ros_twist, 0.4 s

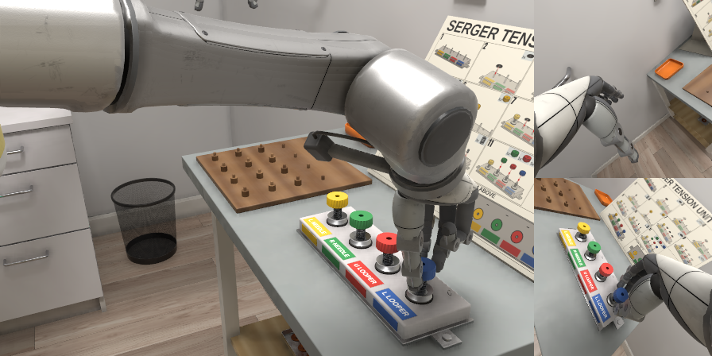R 650 -456 886, 0 -1 -100, 75 67 -1, 30, tips 15 27 134, 26 74 136, 6 74 136, -11 43 71. L 584 337 1087, 0 0 -100, -100 0 0, 104, tips 9 10 133, 25 -112 135, 6 -113 135, -11 -113 131. Base. Camera 381 -900 1222, 20 89 -41, 97 -24 -4

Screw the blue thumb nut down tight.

right_twist: {linear: {x: 0.002, y: 0.000, z: 0.002}, angular: {x: 0.02, y: 0.01, z: 1.96}}
right_gripper: {position: 0.031}
right_thumb: {thumb_x: 0.000, thumb_y: 0.000, thumb_z: 0.000}
right_index: {index_x: 0.000, index_y: 0.000, index_z: 0.000}
right_middle: {middle_x: 0.000, middle_y: 0.000, middle_z: 0.000}
right_ring: {ring_x: 0.000, ring_y: 0.000, ring_z: 0.000}
left_twist: {linear: {x: 0.000, y: 0.000, z: 0.000}, angular: {x: 0.00, y: 0.00, z: 0.00}}
left_gripper: {position: 0.104}
left_thumb: {thumb_x: 0.000, thumb_y: 0.000, thumb_z: 0.000}
left_index: {index_x: 0.000, index_y: 0.000, index_z: 0.000}
left_middle: {middle_x: 0.000, middle_y: 0.000, middle_z: 0.000}
left_ring: {ring_x: 0.000, ring_y: 0.000, ring_z: 0.000}
cmd_vel: {linear: {x: 0.000, y: 0.000}, angular: {z: 0.000}}
